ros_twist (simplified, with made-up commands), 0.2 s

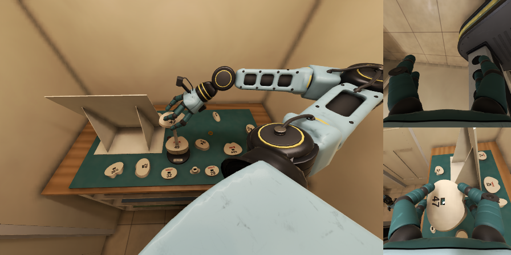R 394 -244 1141, 50 61 -61, 72 -69 -10, 40, tips 19 -30 130, 19 27 130, -19 46 131, -19 -48 131. L -79 289 505, -42 -12 -90, 62 -76 -19, 112, tips 19 66 131, 19 -66 131, -19 -66 131, -19 66 131. Base. Head -46 50. Camera 104 -56 1479, 44 -46 -77, -72 -70 0

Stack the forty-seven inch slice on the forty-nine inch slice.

right_twist: {linear: {x: 0.000, y: 0.000, z: -0.038}, angular: {x: 0.00, y: 0.00, z: 0.00}}
right_gripper: {position: 0.040}
right_thumb: {thumb_x: 0.000, thumb_y: 0.000, thumb_z: 0.000}
right_index: {index_x: 0.000, index_y: 0.000, index_z: 0.000}
right_middle: {middle_x: 0.000, middle_y: 0.000, middle_z: 0.000}
right_ring: {ring_x: 0.000, ring_y: 0.000, ring_z: 0.000}
left_twist: {linear: {x: 0.000, y: 0.000, z: 0.000}, angular: {x: 0.00, y: 0.00, z: 0.00}}
left_gripper: {position: 0.112}
left_thumb: {thumb_x: 0.000, thumb_y: 0.000, thumb_z: 0.000}
left_index: {index_x: 0.000, index_y: 0.000, index_z: 0.000}
left_middle: {middle_x: 0.000, middle_y: 0.000, middle_z: 0.000}
left_ring: {ring_x: 0.000, ring_y: 0.000, ring_z: 0.000}
cmd_vel: {linear: {x: 0.000, y: 0.000}, angular: {z: 0.00}}
head: {pan: 0.00, tilt: 0.00}
